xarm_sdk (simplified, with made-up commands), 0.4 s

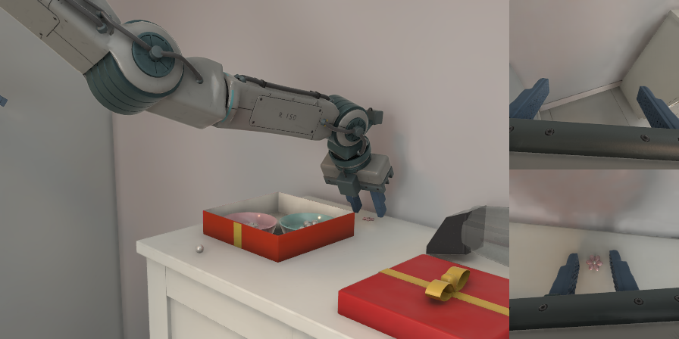R 740 -588 825, 57 -5 -82, -9 -100 0, 37. L 655 314 974, 57 -62 -54, -68 -72 11, 110. Camera -283 -964 1138, 84 50 -22, 52 -86 0
right.set_servo_cartesian([740.1, -588.1, 825.3, -179.7, -34.8, -5.2])
right.set_gripper_position(290)
left.set_servo_cartesian([655.4, 313.9, 974.0, 168.2, -56.5, -33.3])
left.set_gripper_position(850)

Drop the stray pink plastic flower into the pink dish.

right.set_servo_cartesian([741.8, -587.5, 816.0, -179.8, -34.9, -5.2])
left.set_servo_cartesian([655.3, 313.9, 974.0, 168.2, -56.6, -33.3])
